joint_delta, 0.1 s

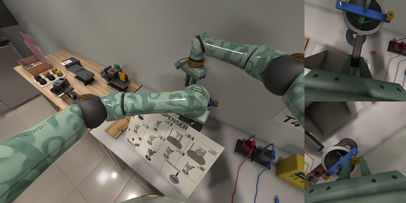R joints 91 19 -99 50 -115 99 -119, 596 -193 1128, 0 0 -100, 87 50 0, 25. L joints 70 -8 -86 83 77 -97 89, 416 -167 1093, 35 -23 -91, -52 -85 1, 24. Torso joints 501. Base. Head 0 47. Camera 104 -1 1539, 68 0 -73, -1 -100 0

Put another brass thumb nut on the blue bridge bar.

R496500501504499495508495 L499501501501498503499495 B500500500
